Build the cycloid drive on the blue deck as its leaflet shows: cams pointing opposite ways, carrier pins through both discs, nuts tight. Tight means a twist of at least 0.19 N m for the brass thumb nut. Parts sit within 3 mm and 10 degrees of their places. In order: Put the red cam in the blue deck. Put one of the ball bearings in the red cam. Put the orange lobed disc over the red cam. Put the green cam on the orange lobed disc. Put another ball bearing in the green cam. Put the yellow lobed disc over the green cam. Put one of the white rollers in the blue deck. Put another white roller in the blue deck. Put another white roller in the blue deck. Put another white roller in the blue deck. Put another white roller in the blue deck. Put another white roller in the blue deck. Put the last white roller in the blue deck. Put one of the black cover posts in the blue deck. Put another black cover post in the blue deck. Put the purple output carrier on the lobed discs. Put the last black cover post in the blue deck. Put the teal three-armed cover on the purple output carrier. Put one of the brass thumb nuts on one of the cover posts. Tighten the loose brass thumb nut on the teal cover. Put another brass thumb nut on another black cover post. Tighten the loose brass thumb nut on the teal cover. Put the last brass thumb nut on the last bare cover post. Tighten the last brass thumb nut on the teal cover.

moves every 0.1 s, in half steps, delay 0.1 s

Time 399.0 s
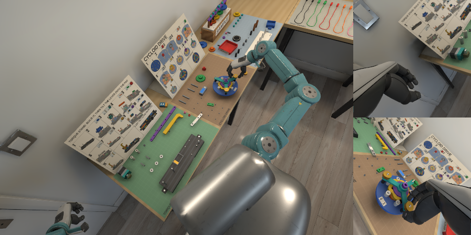C561 R557707428499600500405500530025t515527624i524570626m507565625e605666358 L376693255500600499563499423016t515469625i524437626m507437626e419648169

R500500500t500504500m500495500
Rt500499500m500498500
Rt501511497i499493498m499495498
Rt502523492i499488497m499490495
Rt503531487i498485495m499486492
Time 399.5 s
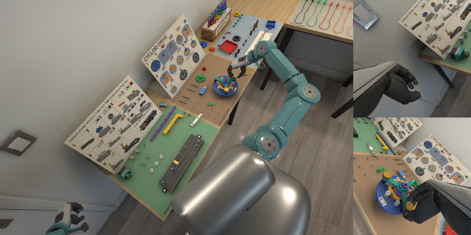C561 R557707428500600499405500530020t516530624i523566625m506563625e606666358 L376693255500600499563499423016t515469625i524437626m507437626e419648169

Rt502526490i499490497m500487494
Rt501519493i499493498m500489495
Rt501522492i499492498m500488495
R498498500500498500500t502526490i498490497m499487494
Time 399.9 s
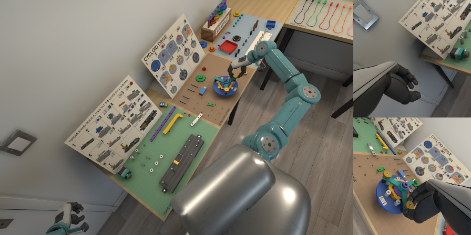C561 R557707428500600499405500530016t516531624i524564624m506562625e606666358 L376693255500600499563499423016t515469625i524437626m507437626e419648169

Rt502529488i498489497m499485494
hold
R498498500500504500500
R498498500500512500500
